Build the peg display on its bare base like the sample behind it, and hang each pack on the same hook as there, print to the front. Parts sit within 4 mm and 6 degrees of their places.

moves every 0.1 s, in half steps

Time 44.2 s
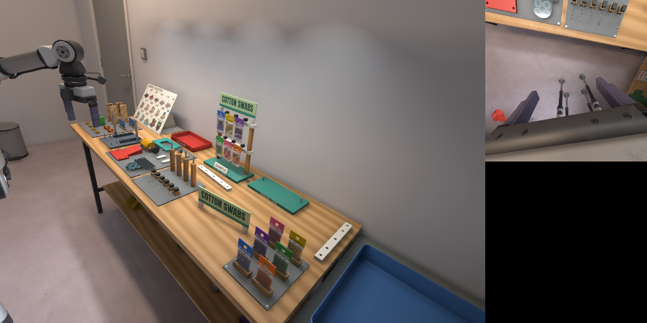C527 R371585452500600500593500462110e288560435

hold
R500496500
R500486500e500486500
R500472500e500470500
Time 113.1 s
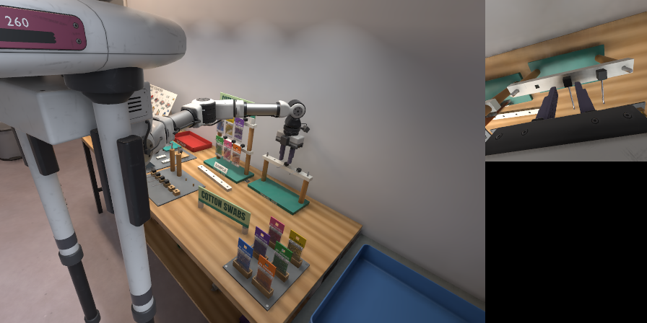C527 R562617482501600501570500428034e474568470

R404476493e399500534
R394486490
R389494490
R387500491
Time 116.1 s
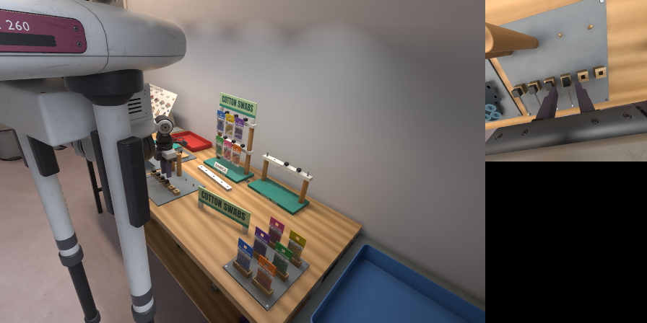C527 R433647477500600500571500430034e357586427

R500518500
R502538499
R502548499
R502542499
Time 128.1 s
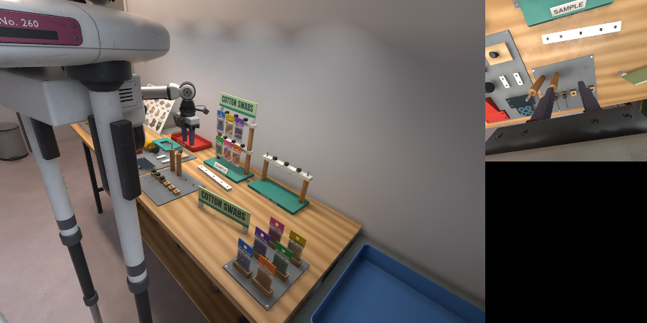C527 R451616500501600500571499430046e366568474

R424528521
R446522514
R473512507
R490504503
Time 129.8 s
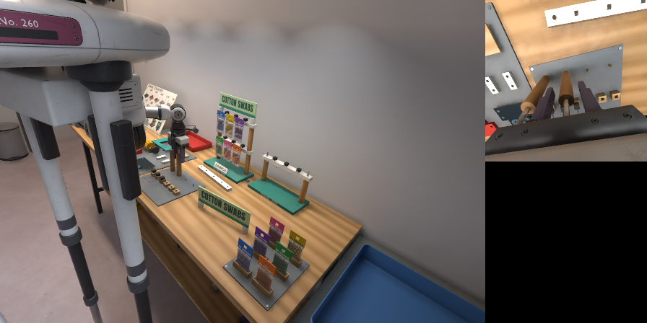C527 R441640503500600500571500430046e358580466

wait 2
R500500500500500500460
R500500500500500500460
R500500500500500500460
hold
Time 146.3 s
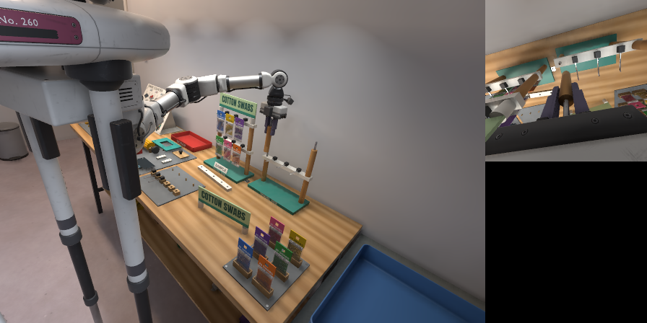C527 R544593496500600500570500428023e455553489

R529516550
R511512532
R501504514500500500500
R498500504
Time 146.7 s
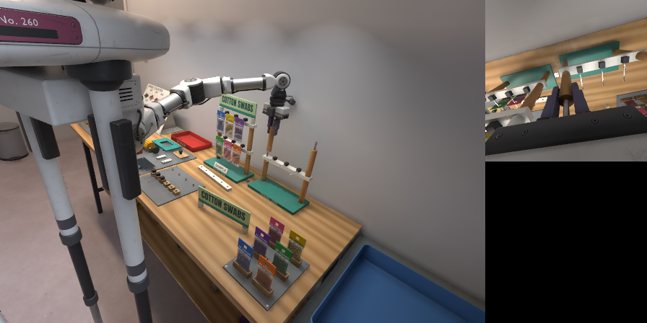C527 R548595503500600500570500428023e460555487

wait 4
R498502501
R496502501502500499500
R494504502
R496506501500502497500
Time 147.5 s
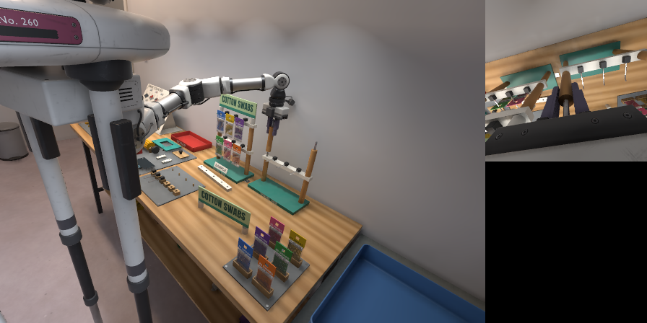C527 R547595503501600501570500428023e459555488

R498510501
R500512500500500500500
R502514499
R502512499
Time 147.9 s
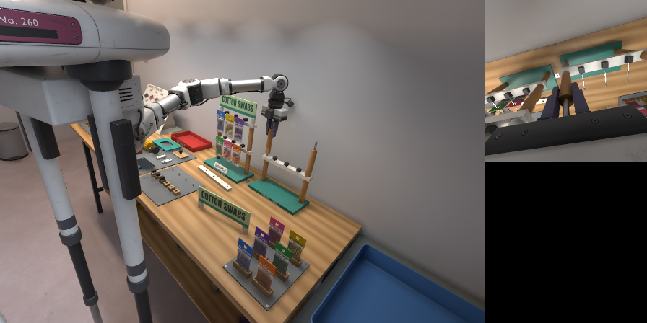C527 R547598503501600501570500428023e458556488

R500512500
R500510500
R500512500
R500512500
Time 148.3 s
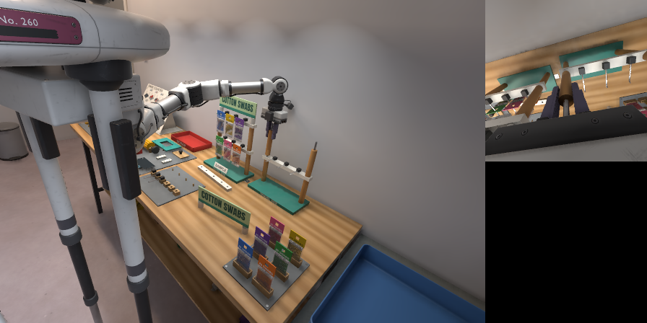C527 R547600503501600501570500428023e458557489

R500512500
R500512500
hold
R500504500
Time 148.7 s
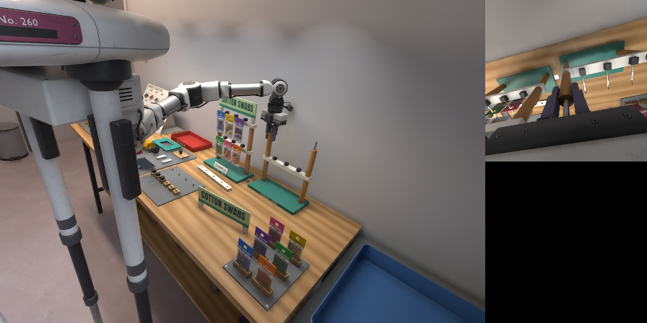C527 R547602503501600501570500428023e458558489

hold
hold
R500500500
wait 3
R500500500500500500517
hold
hold
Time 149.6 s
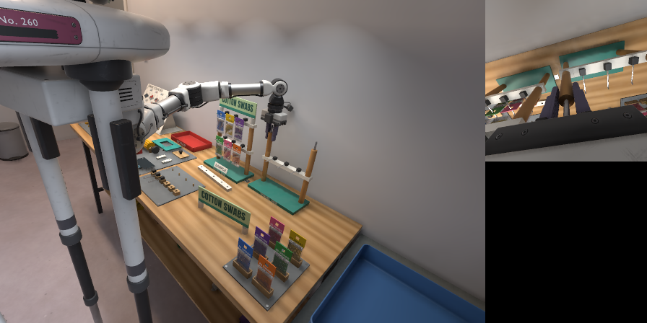C527 R547602503501600501570500428033e458558489

hold
hold
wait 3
R494496495500500500510
R486490488
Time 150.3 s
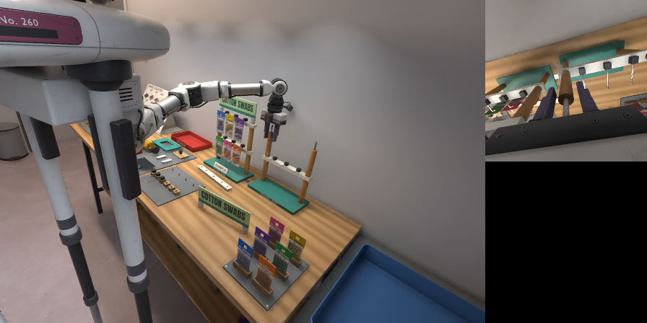C527 R546602502501600501570500428040e457558489

R479478481
R473474473500498500500
R466482463500488500500
R458500456500476500500
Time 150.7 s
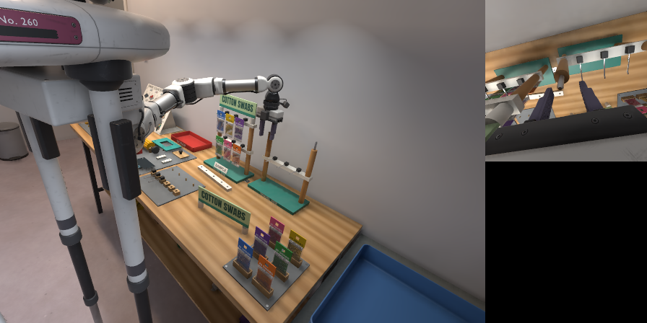C527 R540598496501600501573500432050e451556491

R454516457500466500500
R449526460500462500500
R449532468498462501500
R448534473498462501500
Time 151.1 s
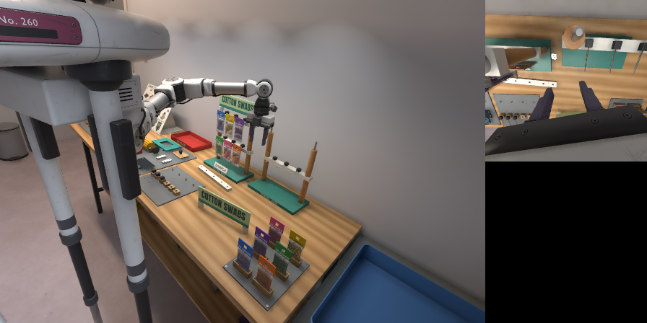C527 R530604489501600501588500453050e440557493

R449536480498462501500
R449536485500462500500
R450538489500462500500
R451538491500460500500
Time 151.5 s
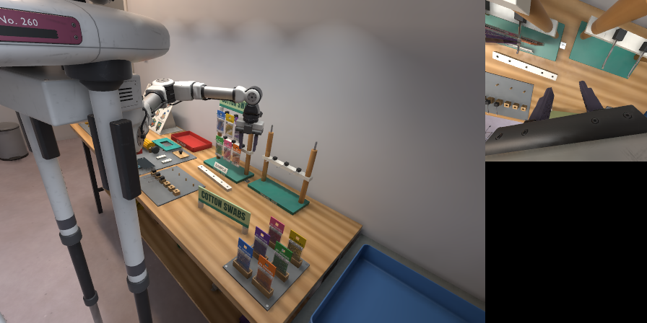C527 R519612486501600502598500479050e430559495

R450538496498460501500
R453538500498462501500
R452540503498462501500
R454540504500462500500
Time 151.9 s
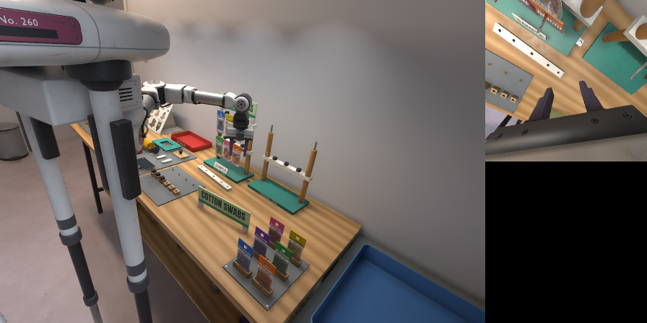C527 R511619486500600501600500503050e420562495

R453542510500462500500
R454542511500462500500
R455544516499462498500
R454544519500462500500
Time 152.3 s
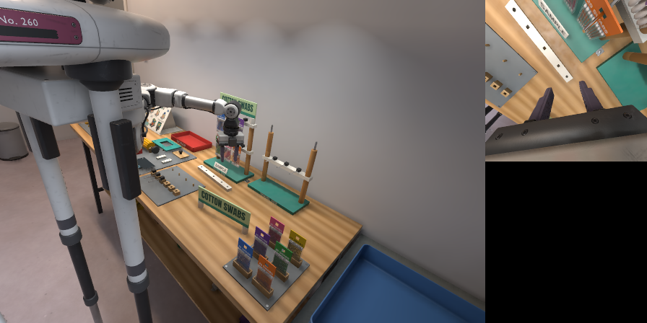C527 R500629489501600501594499534050e410565495

R455546523498462501500
R457548529498462501500
R461550535500464500500
R467548539500466500500
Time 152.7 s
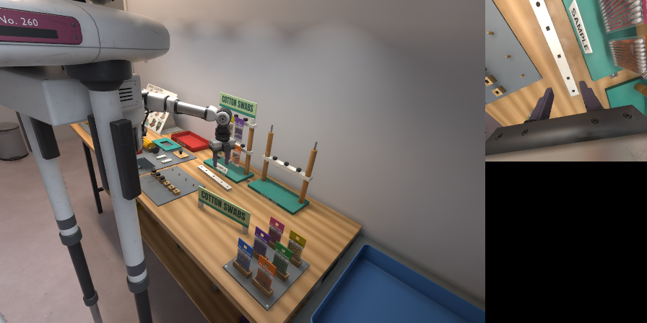C527 R491639495500600500582500557050e402570493

R473538534500474500500
R481528529500482500500
R492514516500490500500
R498506507
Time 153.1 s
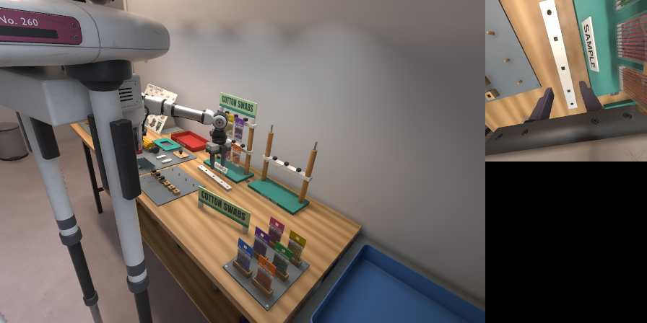C527 R488643500500600500575500566050e398573492

hold
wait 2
R491512509
R483528517
R480544520
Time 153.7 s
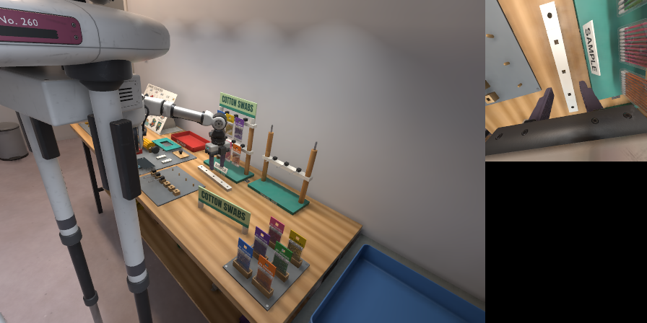C527 R486646502500600500575500566050e397574492

R483552517e489530495
R488554511e498536497
R495550506
R500544503
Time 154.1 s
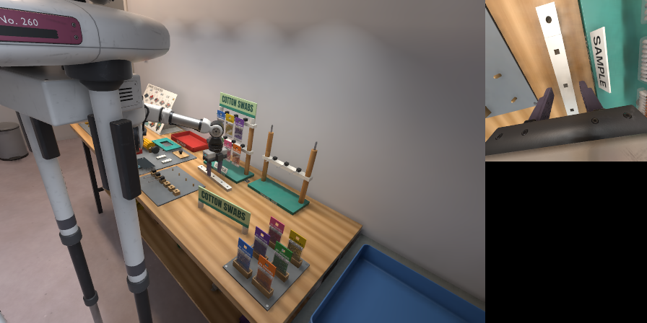C527 R484657504500600500575500566050e396580491

R500538500
R500524500
R500508500
hold
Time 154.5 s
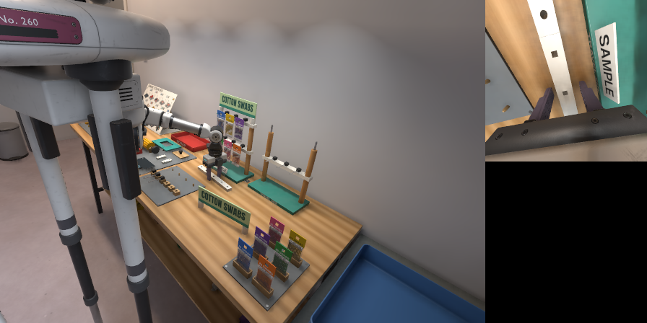C527 R484662504500600500575500566050e397583491

hold
R500500500501500502460
R500500500501500502460
R500500500500500500460
hold
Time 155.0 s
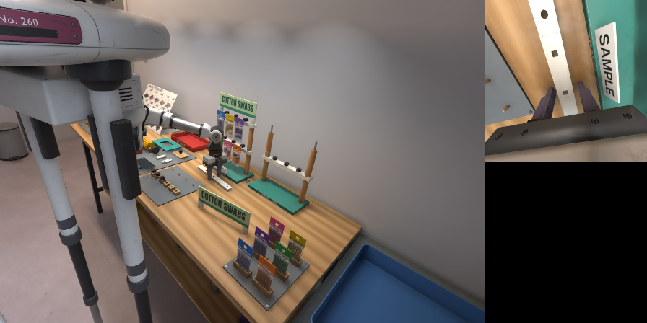C527 R484662504499600500575500566036e397582491

R500500500500500500464
hold
hold
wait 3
R500488500
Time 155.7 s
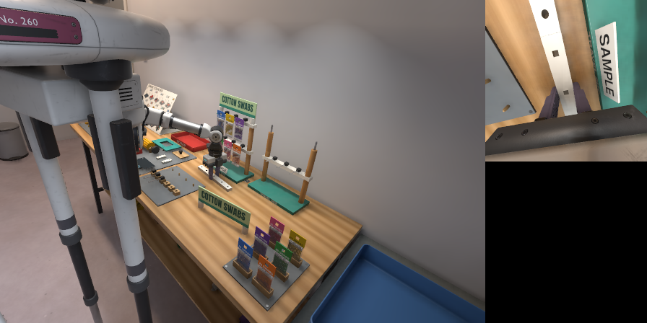C527 R484662504500600500575500566027e397583491

R503474498
R514454482
R530438463
R546426447
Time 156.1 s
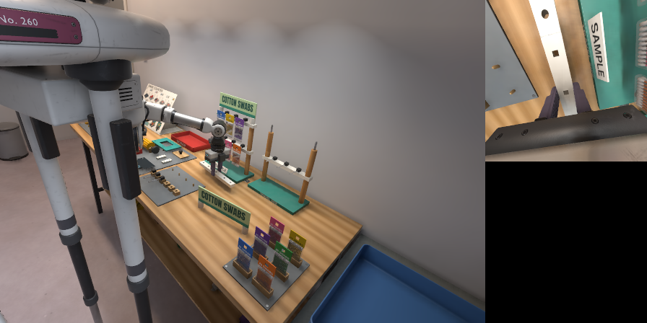C527 R488652500500600501575500566027e398578492

R555420440500498500500
R561418441
R565418443
R570420447
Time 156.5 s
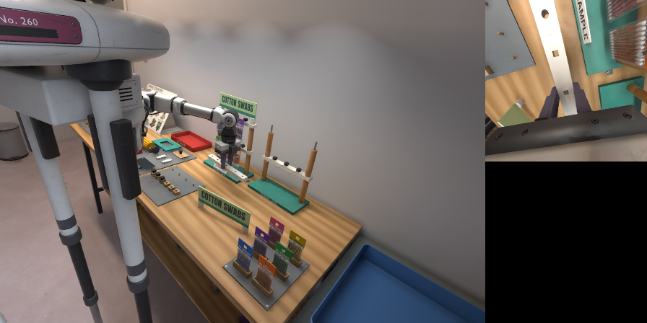C527 R501635487499600501574500567027e409570495

R572422450500498500500
R575422457
R578422461500498500500
R581422466498498501500e588468495
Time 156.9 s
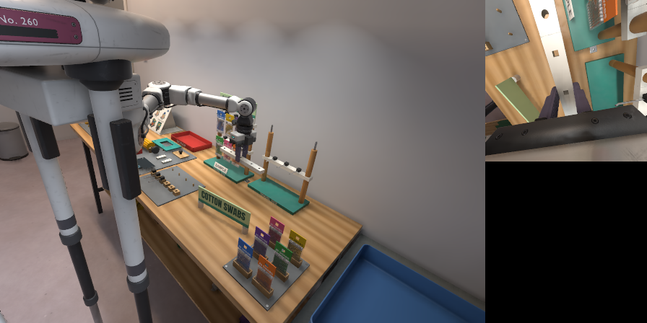C527 R514621479499600501574500568027e425562496

R585422470
R587424476
R586426479500498500500
R587426481
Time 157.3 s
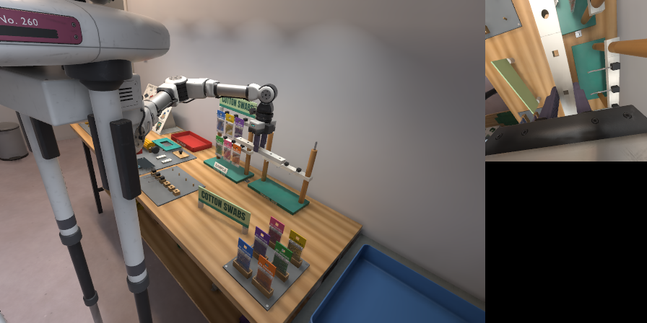C527 R532605474499600500573501569027e444555492

R590426481
R590424484502498499500
R587426484
R584426479
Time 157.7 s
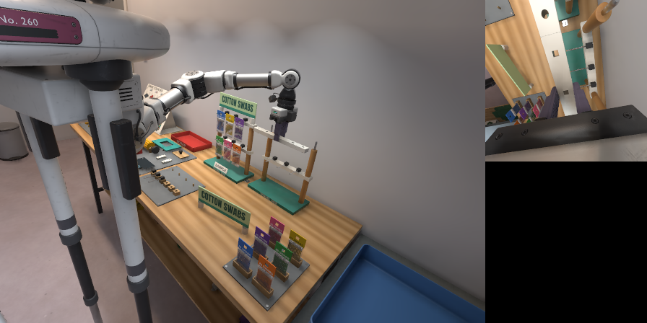C527 R552587469499600500572501570027e463548484

R577430476
R562442480500498500500
R543458484
R521478492
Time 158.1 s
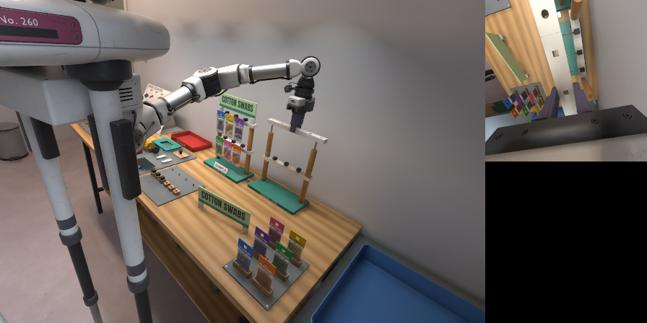C527 R564576465499600500571501570027e476542474

hold
hold
hold
hold
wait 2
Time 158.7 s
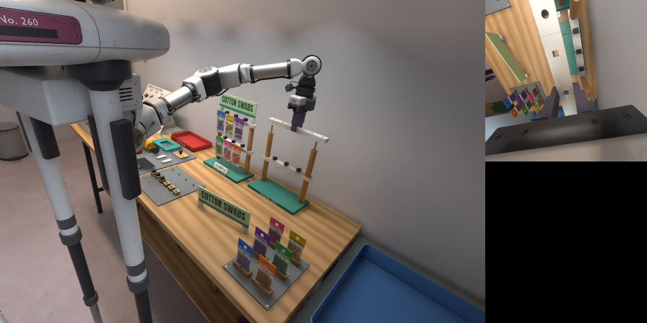C527 R564576465499600500571500570027e477542473

R505506524
R508512549
R510518572
R512520578503502500500
